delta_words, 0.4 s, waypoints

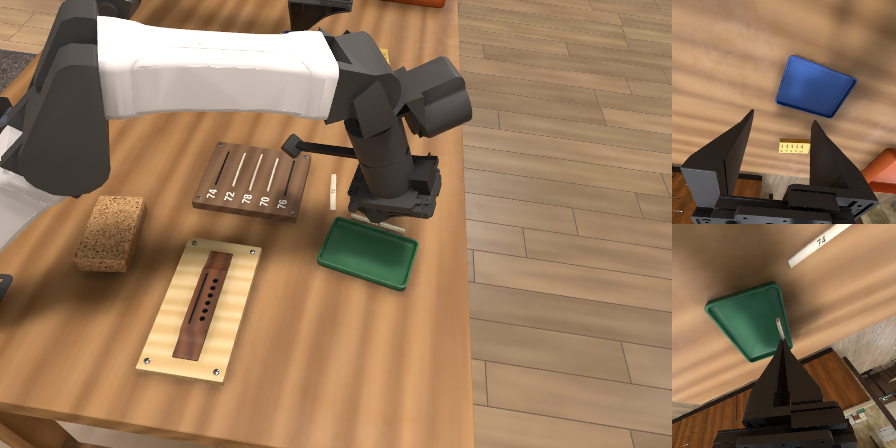R 86 507 432, 35 93 9, 31 -21 93, 2. L -33 451 825, 3 100 2, 11 -2 99, 75. Camera 563, 5 77 63, 100 -7 0

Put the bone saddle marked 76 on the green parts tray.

R left 2 down 24 near 3 cw 1 close 2
